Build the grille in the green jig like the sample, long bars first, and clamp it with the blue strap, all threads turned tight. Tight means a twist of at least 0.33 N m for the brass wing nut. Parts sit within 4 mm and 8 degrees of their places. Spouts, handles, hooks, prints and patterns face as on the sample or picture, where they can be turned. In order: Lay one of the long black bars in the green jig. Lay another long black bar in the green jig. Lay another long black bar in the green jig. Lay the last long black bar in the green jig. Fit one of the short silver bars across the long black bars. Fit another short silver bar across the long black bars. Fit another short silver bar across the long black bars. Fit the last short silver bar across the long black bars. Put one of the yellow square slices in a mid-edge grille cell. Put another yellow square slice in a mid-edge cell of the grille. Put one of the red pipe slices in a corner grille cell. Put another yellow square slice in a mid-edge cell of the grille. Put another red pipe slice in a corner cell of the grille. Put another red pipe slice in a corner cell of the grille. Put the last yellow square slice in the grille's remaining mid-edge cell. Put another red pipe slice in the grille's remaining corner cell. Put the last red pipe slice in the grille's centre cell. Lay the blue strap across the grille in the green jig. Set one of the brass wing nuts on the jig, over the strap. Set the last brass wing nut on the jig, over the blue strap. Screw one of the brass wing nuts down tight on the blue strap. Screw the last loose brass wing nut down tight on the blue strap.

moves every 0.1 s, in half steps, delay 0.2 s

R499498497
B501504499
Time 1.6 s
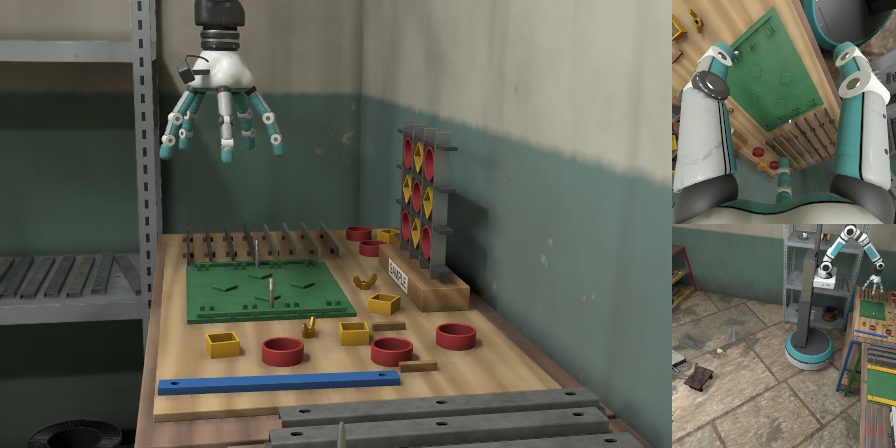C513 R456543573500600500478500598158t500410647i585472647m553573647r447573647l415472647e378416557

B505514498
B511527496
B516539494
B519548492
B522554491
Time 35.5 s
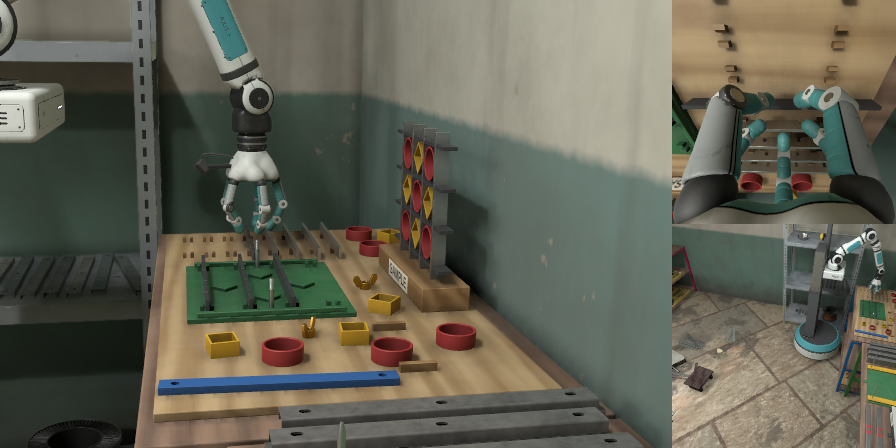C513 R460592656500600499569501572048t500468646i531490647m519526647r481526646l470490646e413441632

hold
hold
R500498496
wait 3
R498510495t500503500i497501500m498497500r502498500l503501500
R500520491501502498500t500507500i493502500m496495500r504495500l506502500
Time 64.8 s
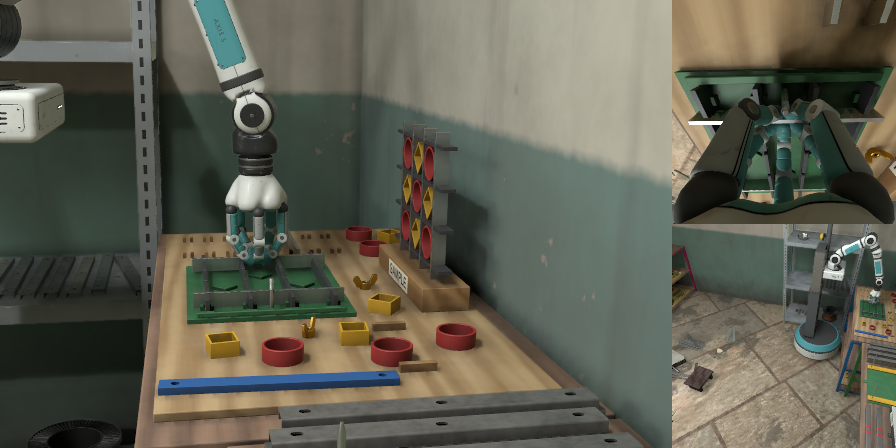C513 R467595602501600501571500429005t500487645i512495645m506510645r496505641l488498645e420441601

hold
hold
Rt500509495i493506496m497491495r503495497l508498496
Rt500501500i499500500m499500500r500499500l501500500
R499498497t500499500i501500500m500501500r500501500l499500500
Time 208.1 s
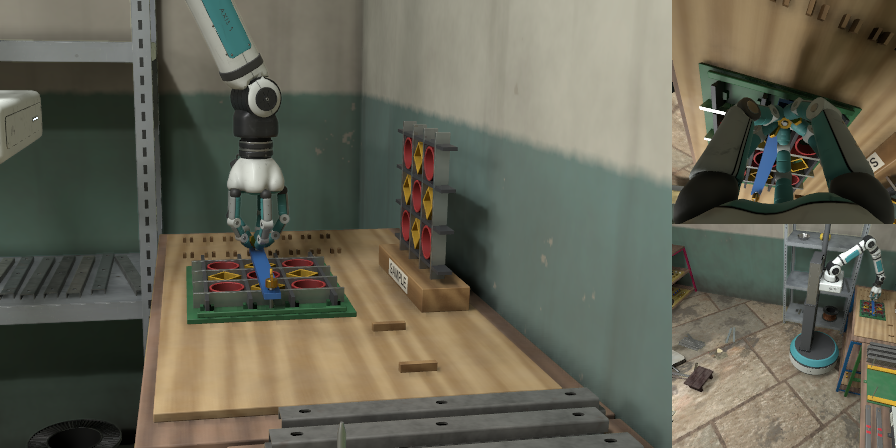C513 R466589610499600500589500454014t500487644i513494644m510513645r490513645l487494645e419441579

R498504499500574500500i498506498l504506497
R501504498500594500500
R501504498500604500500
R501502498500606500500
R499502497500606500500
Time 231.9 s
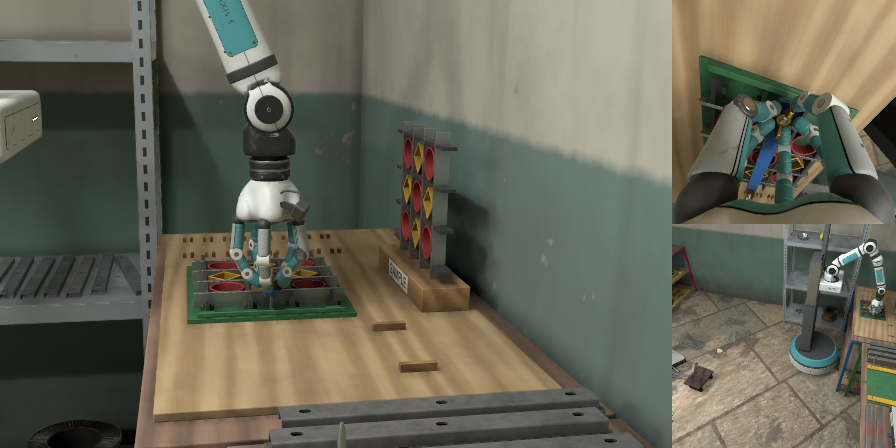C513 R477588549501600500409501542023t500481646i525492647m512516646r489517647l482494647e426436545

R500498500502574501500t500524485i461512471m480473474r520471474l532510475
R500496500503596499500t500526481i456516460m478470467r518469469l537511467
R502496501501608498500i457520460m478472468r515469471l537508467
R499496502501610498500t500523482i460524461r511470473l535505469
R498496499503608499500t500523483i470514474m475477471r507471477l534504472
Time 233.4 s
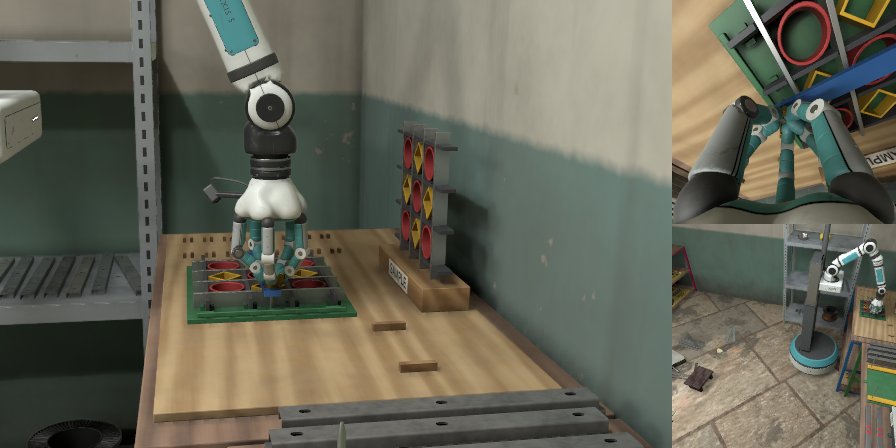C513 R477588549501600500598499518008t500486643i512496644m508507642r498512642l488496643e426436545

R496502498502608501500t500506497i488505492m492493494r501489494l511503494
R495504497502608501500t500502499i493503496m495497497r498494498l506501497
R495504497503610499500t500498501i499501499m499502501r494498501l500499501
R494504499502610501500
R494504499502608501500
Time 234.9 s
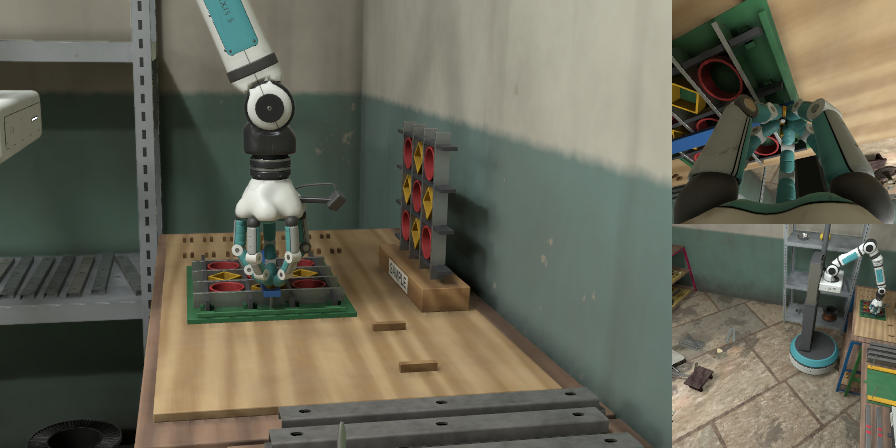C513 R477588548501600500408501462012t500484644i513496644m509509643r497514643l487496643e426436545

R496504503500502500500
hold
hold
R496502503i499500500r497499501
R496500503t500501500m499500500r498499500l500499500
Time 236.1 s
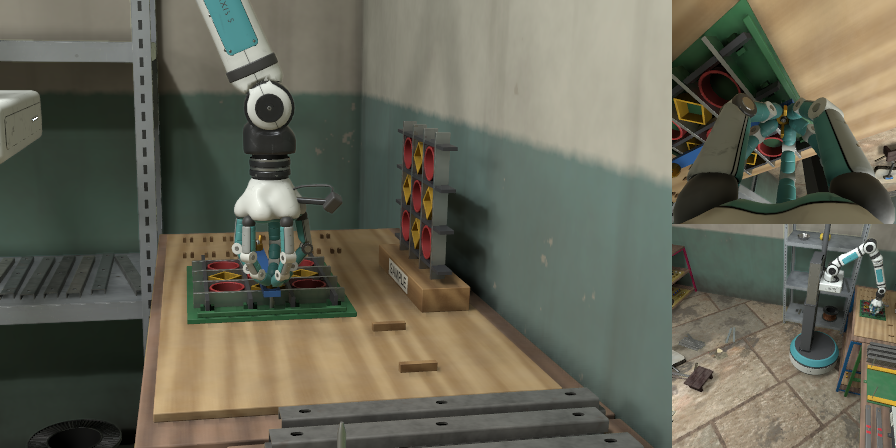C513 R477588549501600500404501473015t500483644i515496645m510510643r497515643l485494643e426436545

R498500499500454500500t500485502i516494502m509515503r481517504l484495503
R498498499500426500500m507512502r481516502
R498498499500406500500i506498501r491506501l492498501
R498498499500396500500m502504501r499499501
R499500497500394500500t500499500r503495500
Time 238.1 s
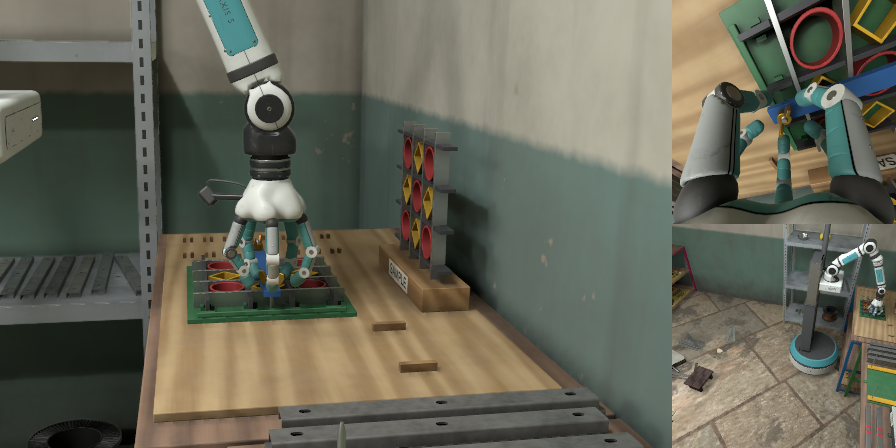C513 R477588549501600500591499541055t500465646i534489646m521529647r479529646l466489646e426436545

R498498499499394502500
R498498499498394499500
R498498499498394499500
R498498499500394500500
R499498497500394500500
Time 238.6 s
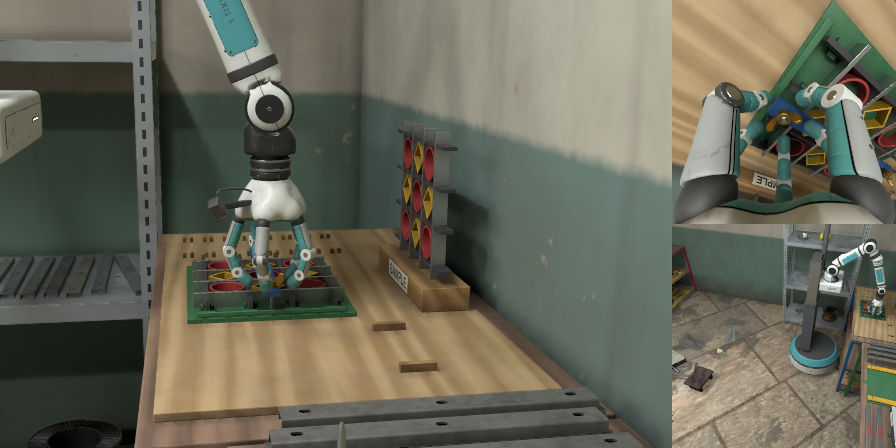C513 R477588549501600500506500600055t500465646i534489646m521529647r479529646l466489646e426436545

R497498496498396499500
R496498498498398499500
R498498499500408500500
R498500499500424500500
R498500499500452500500
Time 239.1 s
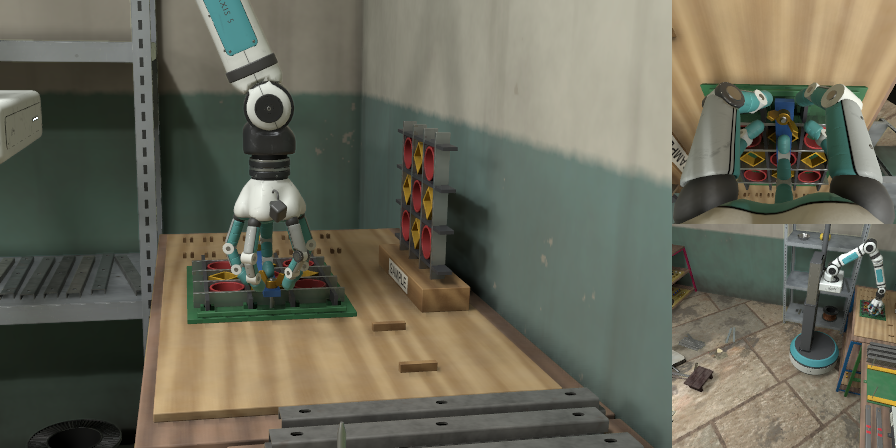C513 R477588549501600500422501562055t500465646i534489646m521529647r479529646l466489646e426436545

R498498499500476500500
R499498497500490500500
hold
hold
R498498499
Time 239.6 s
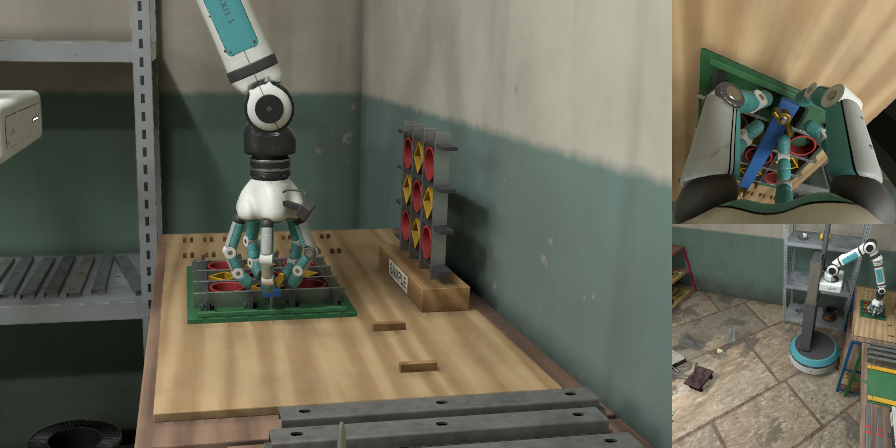C513 R477588549501600500406501534055t500465646i534489646m521529647r479529646l466489646e426436545

R498498499500502500500t500501500i499501500m499499500l501500500
R498498499500512500500t500504500i495502500m497496500r503496500l504501500
R498500499500522500500t500508500i492503500m495493500r505494500l507503500
R498500499500528500500t500510500i490503500m494491500r506491500l510503500
R498500499500528500500t500511500i489503500m493490500r507491500l510504500
R499500497500528500500t500501500i489503500m493490500r507491500l511504500
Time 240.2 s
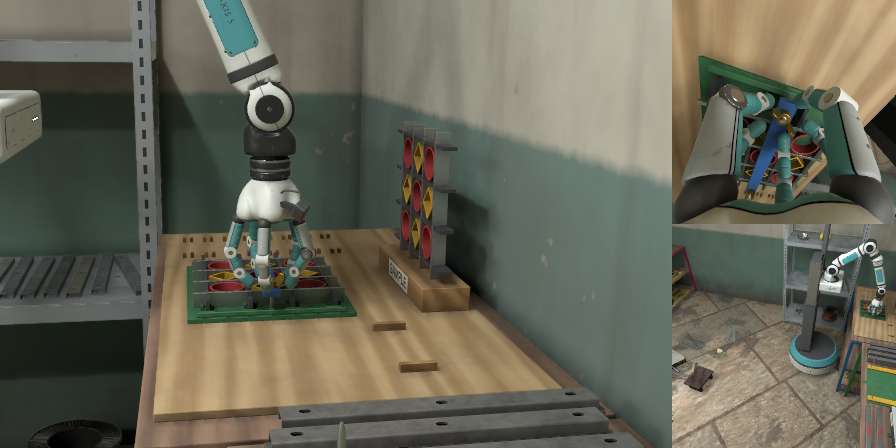C513 R477588549501600500410501544045t500470646i529491647m518525647r482525646l471490646e426436545

R498500499500526500500t500503498i496501498m498497498r502497498l503501498
R496500498500516500500t500513493i485505490m491487490r509488491l515505491
R498498499t500523487i475508480m484479479r515479481l524508481
Rt500519489i480507485m486483484r512483486l519506486
Rt500520488i485506489m487485487r512483486l518505487
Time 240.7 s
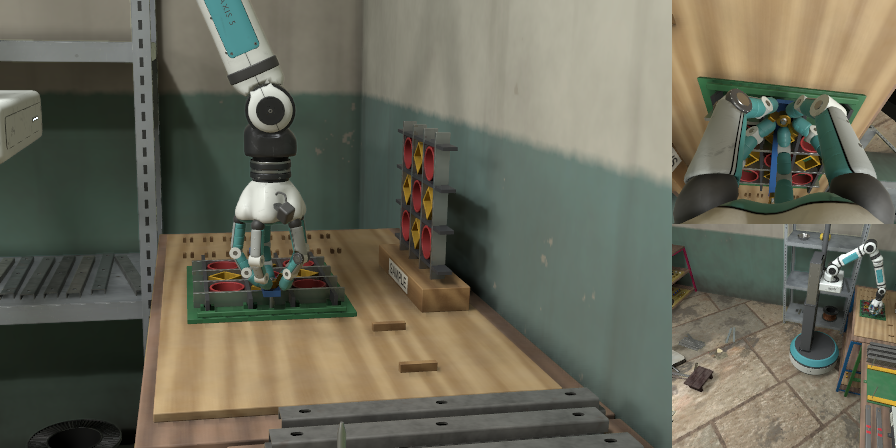C513 R477589549500600500421501561026t500475646i517494644m512515645r489516644l482494644e427437545

Rt500515491i486507490m488487488r511484487
R502498501500504500500t500509495i491506493m491492493r508489492l514503492
R502498501500520500500t500505497i495504496m494497496r504494496l509501495
R502498501501542498500t500500499i501503500m497501500r501498500l504500499
R500498500501570498500t500496502i506501503m500506503r497503503l498497502
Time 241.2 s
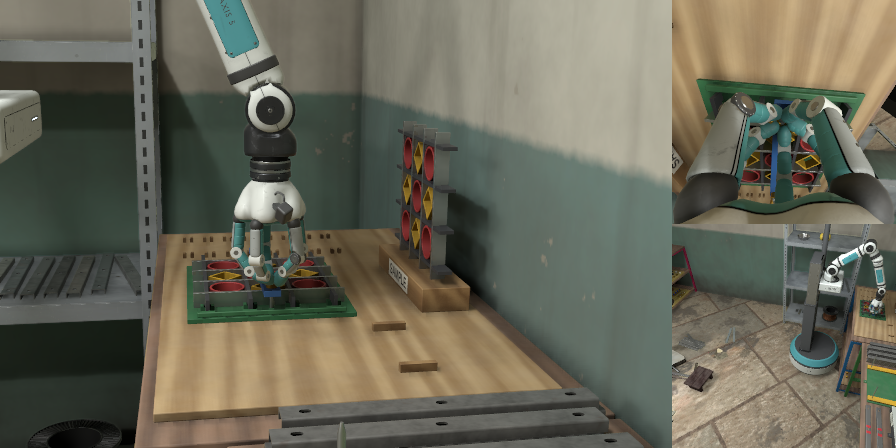C513 R476588549500600500424500564011t500484642i510494640m509507640r493511640l485497641e427437545

R500500500500592500500t500494503i509500504m501509504r494505504l495496503
R500500500500602500500
R499500502500604500500t500500501i502501502m497506502r498501502l499498502
R501500503500606500500i498502500m496504502r501498500l502500500
R501500503501606498500t500504499i496502499m495503501r503496498l504501499
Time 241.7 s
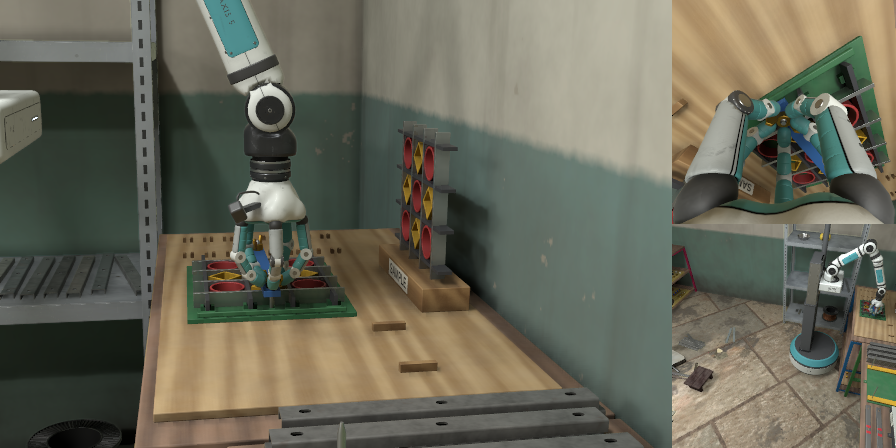C513 R476588549500600500487500599021t500478644i517493643m513508642r489516644l482495643e427437545

R502500501501606498500t500504499i495502498m494502500r503495498l506501498
R503500499500604500500t500504498i494503497m493501499r504495497l507502497
R503498499500604500500t500504499i493503497m493500499r504494497l508502497
R501498498500602500500t500504498i493504496m492498498r505493496l508502496
R501500498501566498500t500504498i493504496m491497497r506493495l509502495
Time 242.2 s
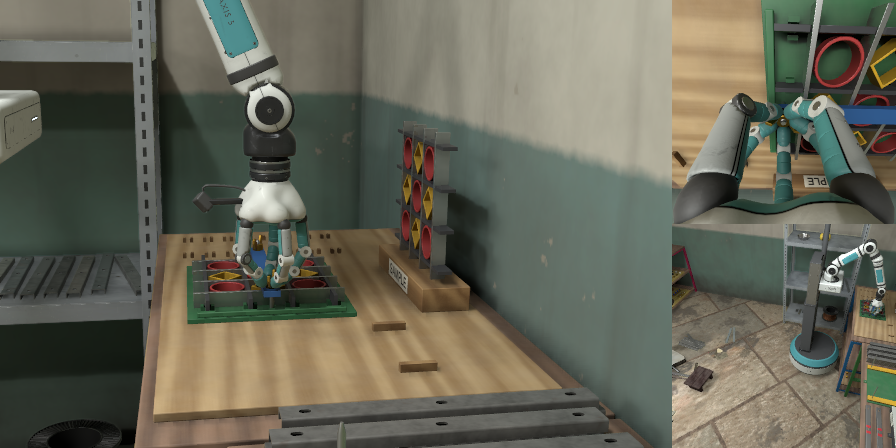C513 R476588549500600500574500567015t500484643i513494643m512507642r490513643l484495643e427437545

Rt500504498i492504495m490496495r506491494l511503494
R500500496500504500500t500505498i491505495m489496495r507491494l512503494
Ri490505494m489495494r507490493l513504493
Rt500506497i490506493m488494493l513504492
R499498497i489506493m487493493r508489492l514504491
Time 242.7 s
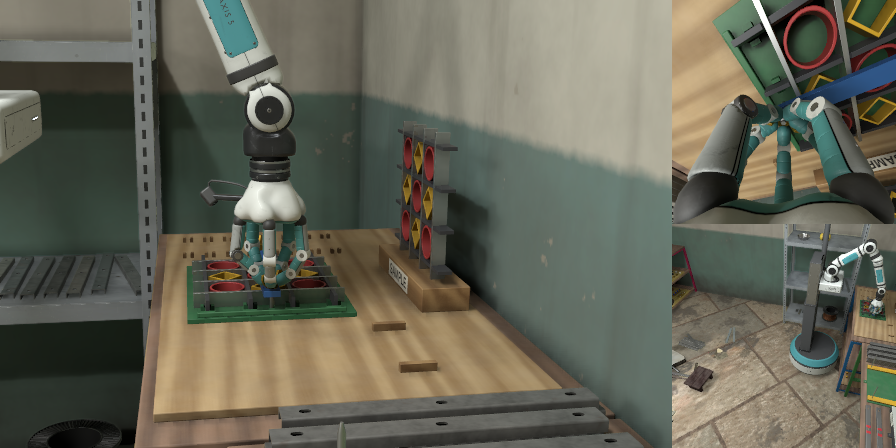C513 R477588549500600500594500534012t500486642i511494642m512506642r491512643l485496643e427437545

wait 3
Rm487493492
hold
R499500497t500502499i494504496m490497496r505493496l509503495
Rt500498501i500502499m493502499r501498499l503501498
Rt500496502i502502501m495504501r500500501l501500500
Rm494504500
R499500497500504500500t500499501i500502500m495503500r502498499l503500499
R499500497500516500500t500502499i498503499m494501499r503496498l505501498
R499500497500528500500i497503498m493500498r503495497l506501497
R502500496500534500500t500503498i496503497m492499497r504494496l507501496
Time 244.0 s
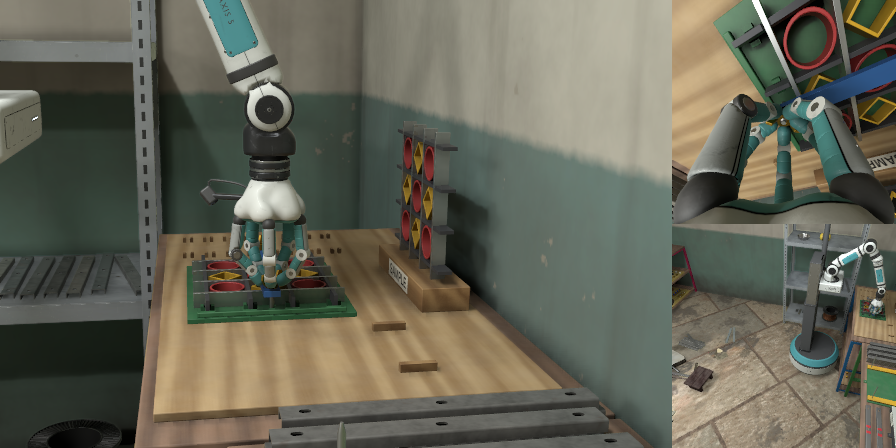C513 R476588549500600500594500533016t500483644i513494643m513507643r490514644l484496644e427437545

R502502496500534500500t500503499i495504497r504493496l508501496
R500502496502534501500t500503498i494504496m491498496r505493495l509502495
R499500497502536501500t500504498i493504496m490497496r505492495l509502495
R500500496500536500500i492505495m489496495r506491494l510503494
R500502496500534500500t500504497i491505494l511503493
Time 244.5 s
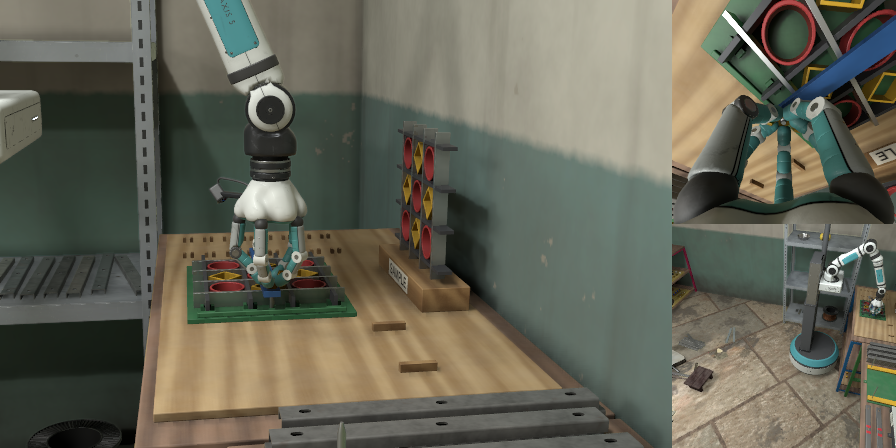C513 R477588549500600500600500506013t500486643i512494643m513507642r491513643l485496644e427437545

R500502496500534500500t500505497m488495494r507490493l512503493
R500502496500536500500
R500502496501536498500t500504498
R500502496501542498500r506491494
R500502496500568500500
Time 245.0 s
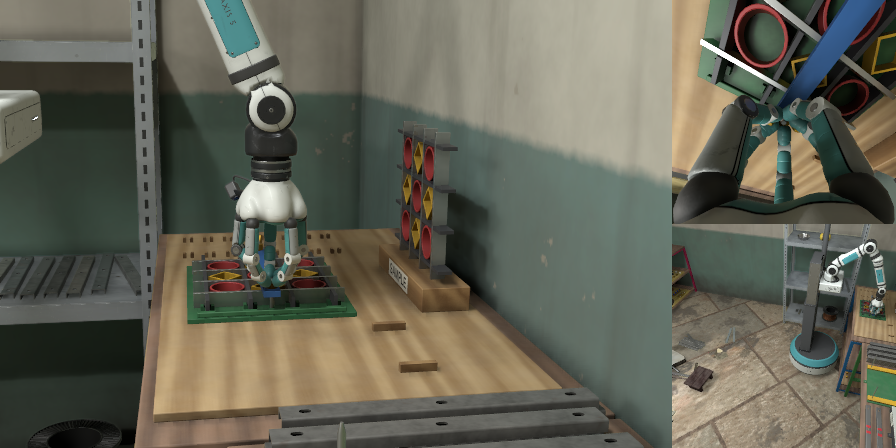C513 R477588549500600500597500477012t500486642i511494642m513506642r492512643l486496643e427437545

R500502496502592501500l511504493
R500502496502602501500
R497502496500606500500
R497502496500606500500
R497502496500606500500
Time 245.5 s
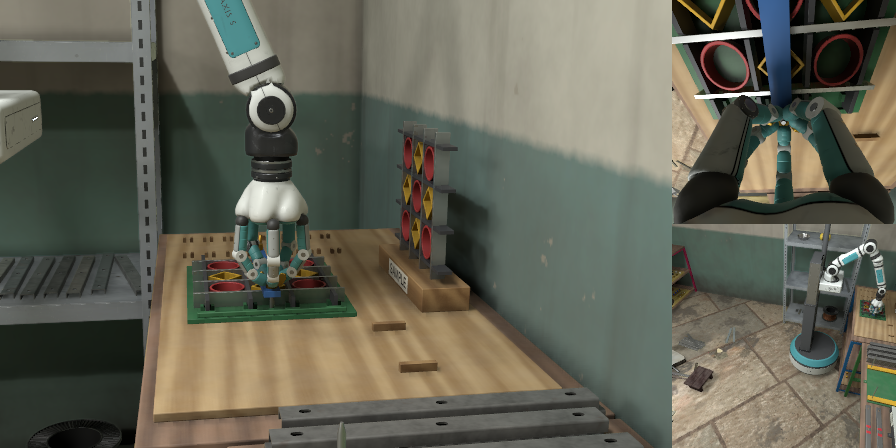C513 R477588549500600500560500420012t500486642i511494642m512506642r492512643l485496643e427437545

R497502496500606500500
R497502496500606500500
R495502496501606498500
R495502497501606498500
R496502498500604500500
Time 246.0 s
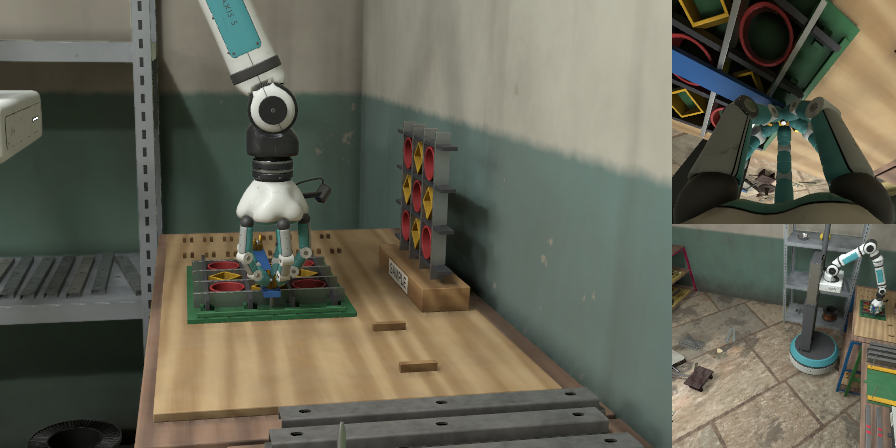C513 R477588549500600500468500405012t500486642i511494642m512506642r492512643l485496643e427437545

R496502498500598500500m488496494
R496502498500574500500
R496502498500546500500
R496502498500522500500l512503493
hold
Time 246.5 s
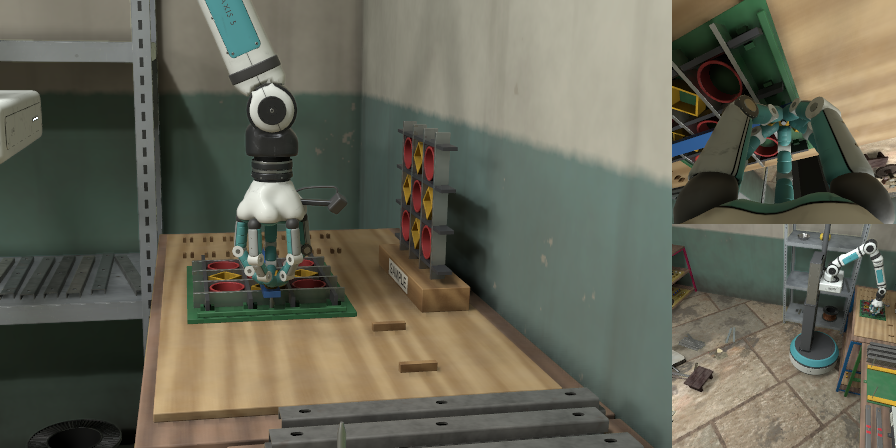C513 R477588549500600500407500463012t500486642i511494642m513506642r492512643l485497643e427437545

Rt500505497m487497494
R496502500500502500500
Rt500503498i494504496m493496496r504494496l508502495
R496500500t500501500i498501499m497499499r501498499l502501499
Rt500499500i501500500m500501500r500501500l499500500
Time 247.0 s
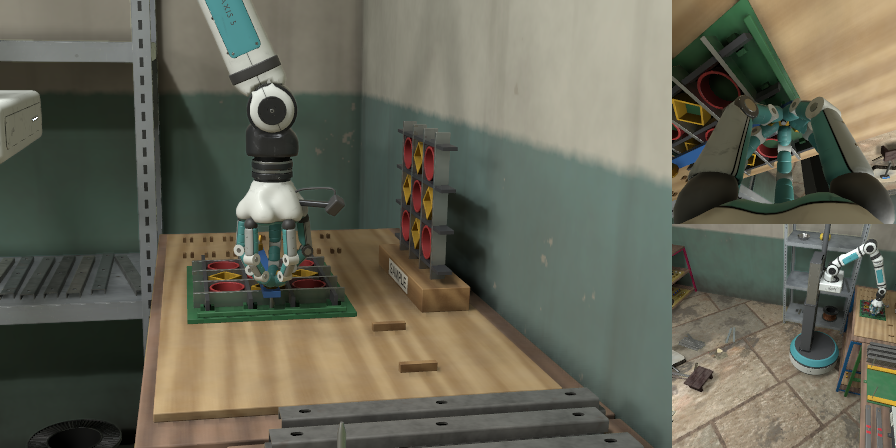C513 R477589549500600500404500472012t500487642i511494642m513506642r492512643l485496643e427437545

Rm500501500
Rt500499500i501500500r499501500l499500500
R496498498t500499500m500502500
Rt500496500i503500500m501504500r498503500l497499500
Rt500491501i509499501m504512502r494507501l490496501
R498500499500494500500t500486503i515498503m506521504r491511503l486494503
R498500499500476500500t500485503i517497503m509526504r490512503l485494503
R496498498500452500500t500488502i513497502m507526503
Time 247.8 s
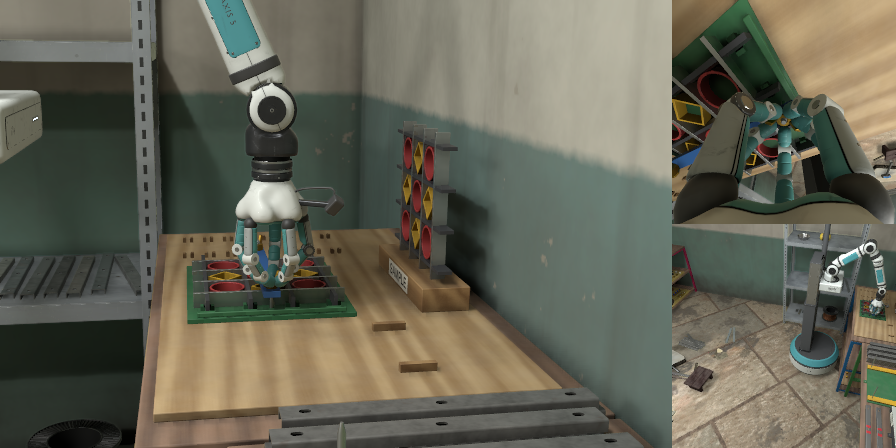C513 R477588549500600500404500472021t500481643i515492643m516508642r489516643l481495644e427437545

R498498499501424498500t500493501i508498501m503516502r496506501
R500498500501404498500i504499501m499501501
R498498499500396500500m497494501
R498498499500396500500
R499498497500396500500i501500500
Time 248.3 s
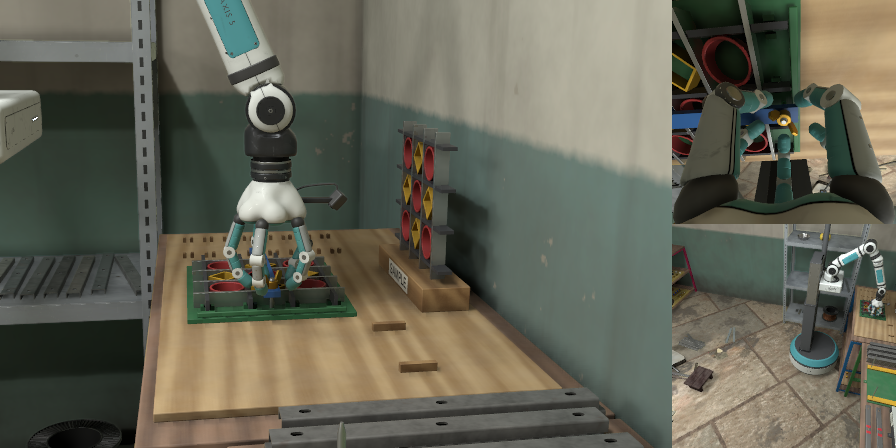C513 R477589549500600500432500427059t500465646i532489646m524536646r480528646l467490646e427437545

R499498497500394500500
R498498499500394500500
R498498499500394500500
R498500499500394500500
R499500497500394500500
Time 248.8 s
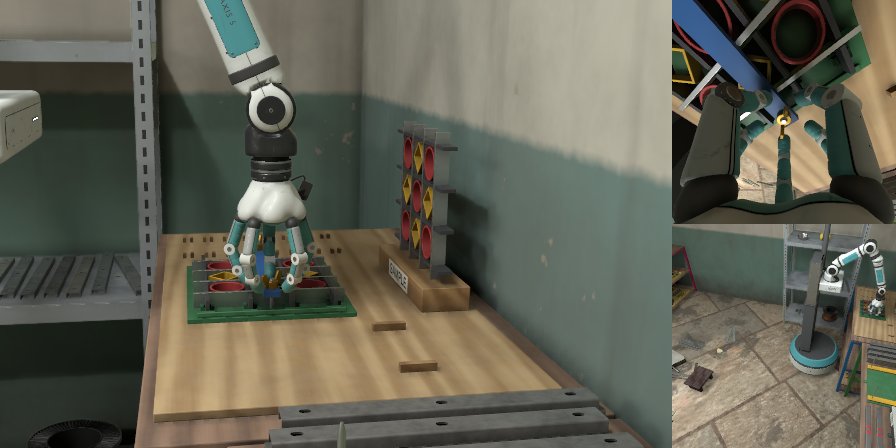C513 R477588549500600500513500401055t500465646i534488646m521529647r479529646l466489647e427437545

R499498497500394500500
R498498499500394500500
R498498499500394500500
R498498499500394500500
R499498497500394500500
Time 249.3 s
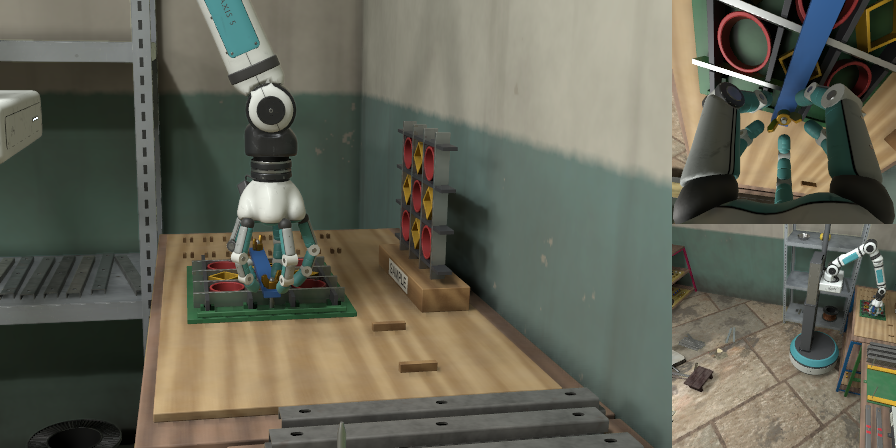C513 R477588549500600500594500466055t500465646i534488646m521529647r479529646l466489647e427437545

R498498499500394500500
R498498499500394500500
R498498499500394500500
R499500497500394500500
R499500497500394500500
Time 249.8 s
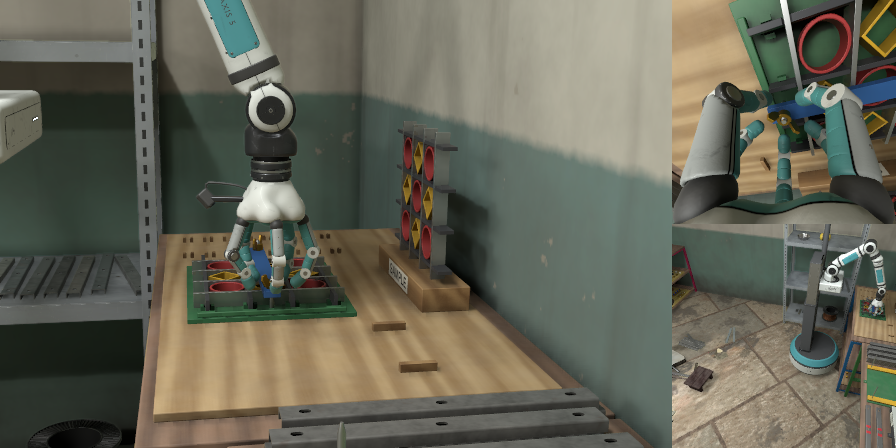C513 R477588549500600500586500551055t500465646i534488646m521529647r479529646l466489647e427437545

R498498499500394500500
R498498499500394500500
R498498499500394500500
R498498499501394498500
R498498499501396498500
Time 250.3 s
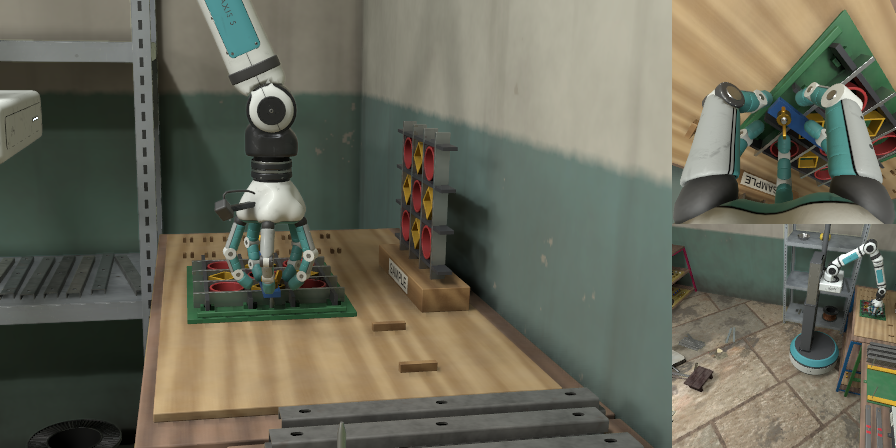C513 R477589549500600500494500600055t500465646i534488646m521529647r479529646l466489647e427437545

R499498497500398500500
R499498497500410500500
R498498499500426500500
R498498499500454500500
R498498499500478500500
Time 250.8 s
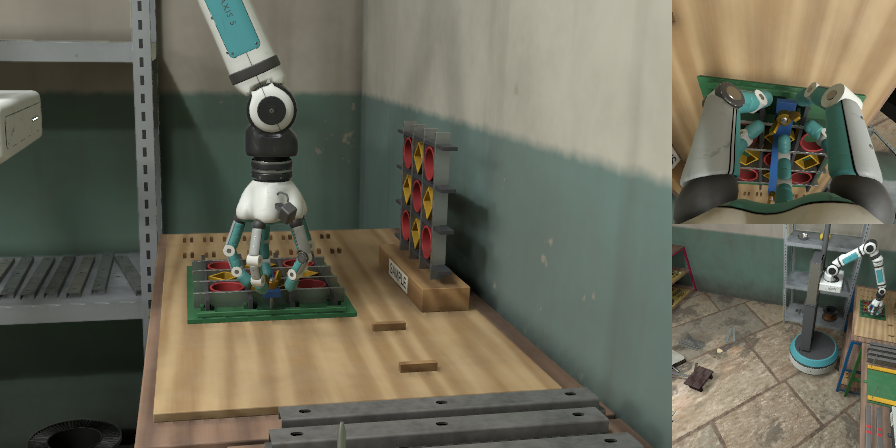C513 R477588549500600500416500555055t500465646i534488646m521529647r479529646l466489647e427437545

R499500497501492498500
hold
R498498499500500500500
hold
R498498499
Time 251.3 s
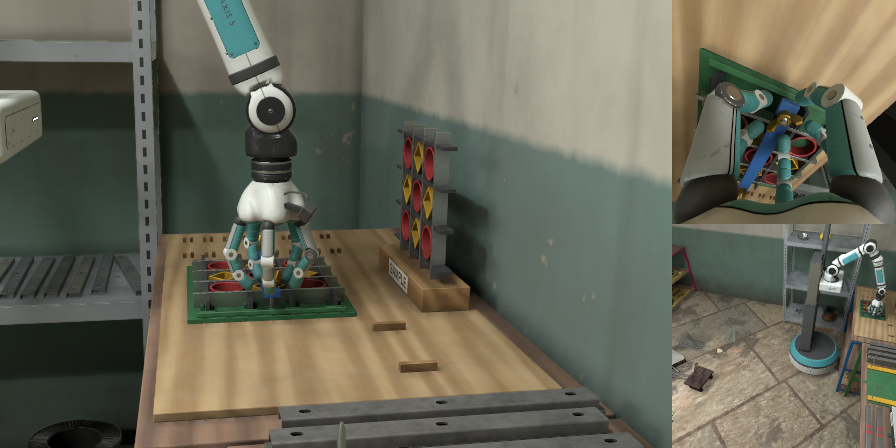C513 R477589549500600500406500534055t500465646i534488646m521529647r479529646l466489647e427437545

R498498499500506500500t500501500i499501500m499498500r501498500l502500500
R498500499500526500500t500505500i495502500m497495500r503496500l505501500
R498500499500540500500t500508500i492503500m495492500r505493500l508502500
R498500499500530500500t500510500i490504500m493491500r506491500l510503500
Rt500511500i489504500m493490500r507490500l511504500
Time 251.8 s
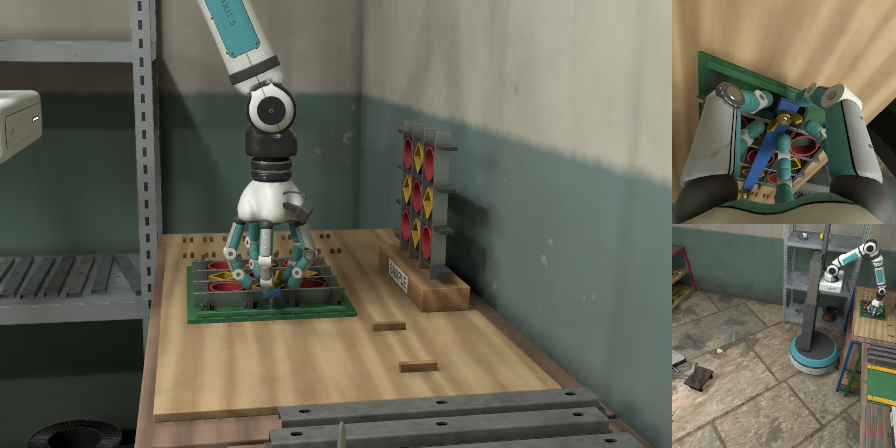C513 R477589549500600500409500541052t500466646i533489646m520528647r480528646l468490647e427437545

Rt500511500i489504500m493491499r507490500l511504500
Rt500503498i494502497m496494496r503495497l506502496
Rt500510493i480506487m489485488r510486488l520507487
R496498498501504498500t500519485i467510473m482476476r517476476l533511473
R496496498501524498500t500523483i461512466m480473472r519474472l538514467
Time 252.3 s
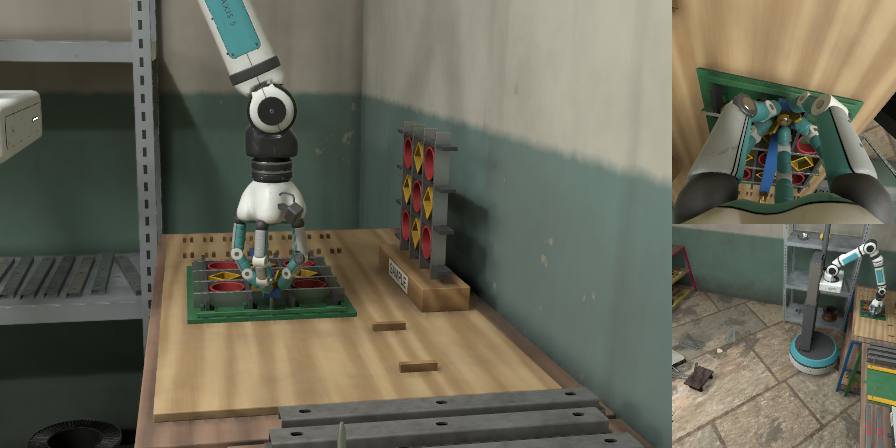C513 R477589549500600500415500553022t500481646i523493648m511515646r489515646l477492648e427437545

R499494502501548498500i461514466l527515476
R499496502500574500500t500517487i461515465m484475475l525514478
R498500499500596500500t500513490i476513478m483477476r515477477l525513477
R496500498500606500500t500513490i475514477m481478475r514476477
R496500498500606500500
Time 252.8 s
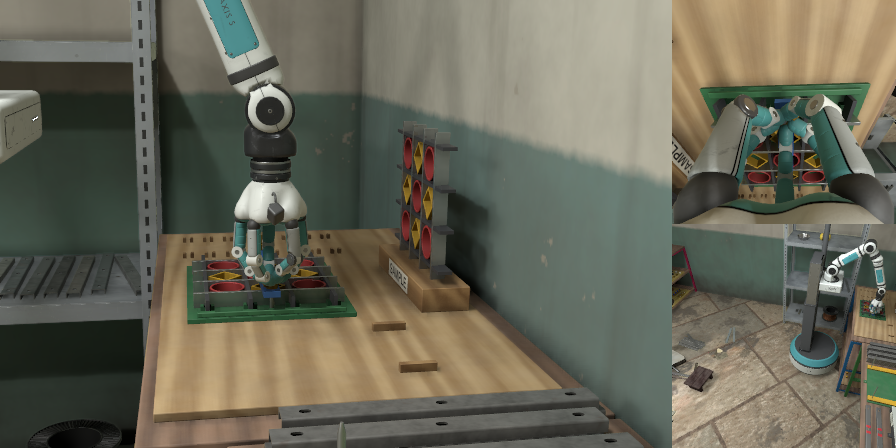C513 R477589549500600500437500578007t500490638i510491640m509509641r495512640l489494640e427437545

R496500498500606500500
R496500498500606500500
R496500498500608500500
R496500498500608500500
R496500500500606500500
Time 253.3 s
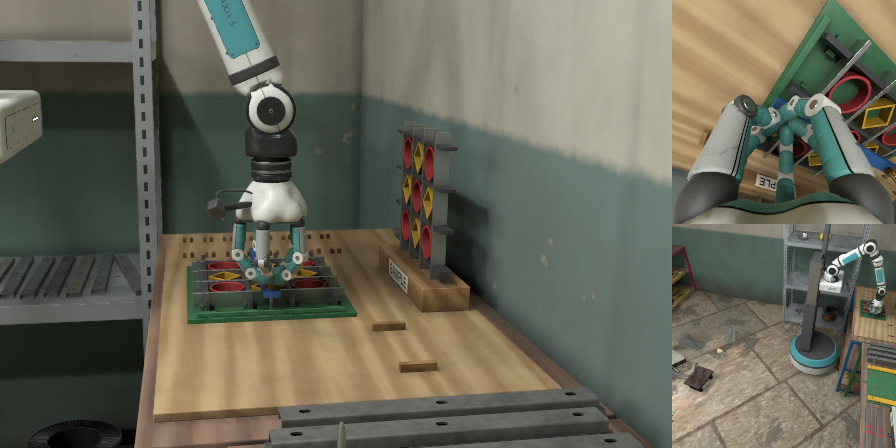C513 R477589549500600500529500596007t500490638i510490640m509508641r496512640l489494640e427437545

R496500500500606500500
R496500500502608501500
R496500500502608501500
R497500501501608503500
R497500501499606502500
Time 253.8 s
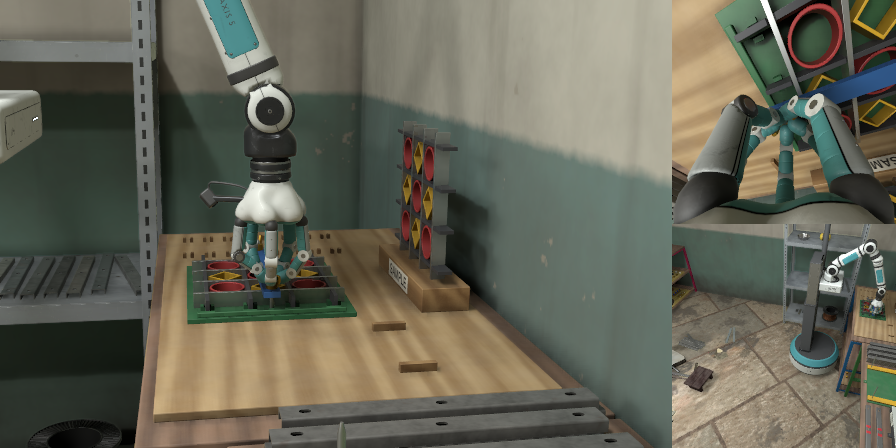C513 R477589549501600500596499529007t500490638i510490640m509508641r496512640l489494640e427437545

R497500501500606500500
R497500501502606501500
R497500501502606501500
R497500501502606501500
R497500501502608501500
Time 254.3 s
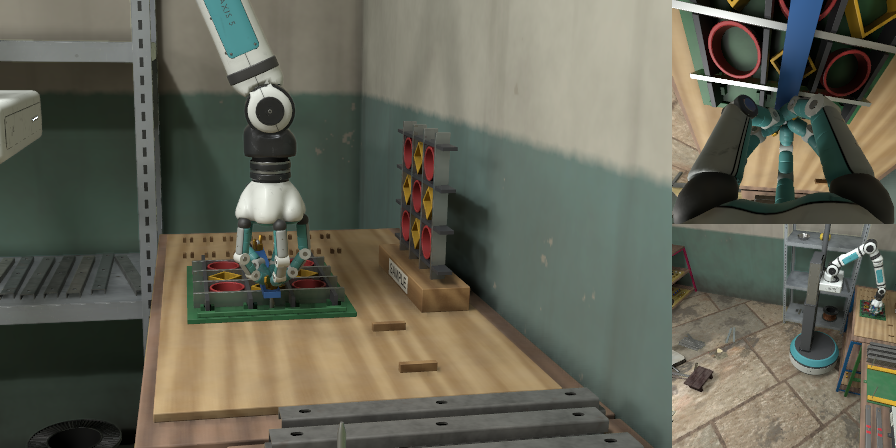C513 R477589549501600500583499444007t500490638i510490640m509509641r496512640l489494640e427437545

R497500501502608501500
R497500501500606500500
R498500499500606500500
R498500499503606499500
R498500499503606499500
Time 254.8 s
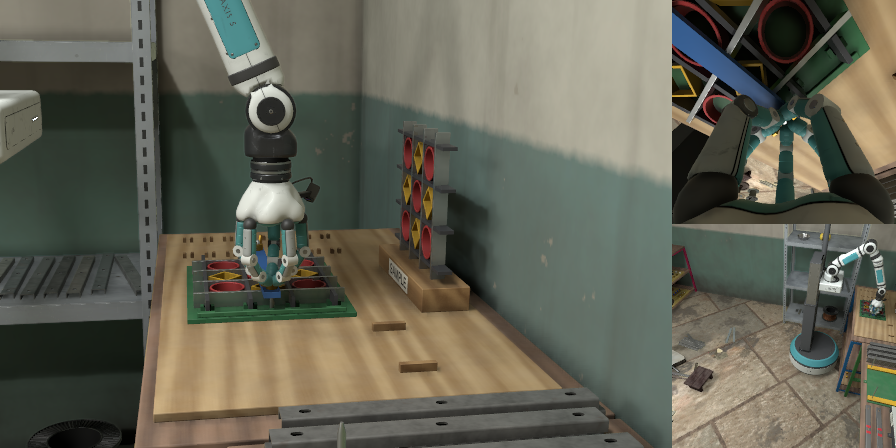C513 R477589549500600499489499401007t500490638i510490640m509508641r496512640l489494640e427437546

R498500499501606498500
R498500499501600498500
R498500499501574498500
R498500499500546500500
R498500499500522500500
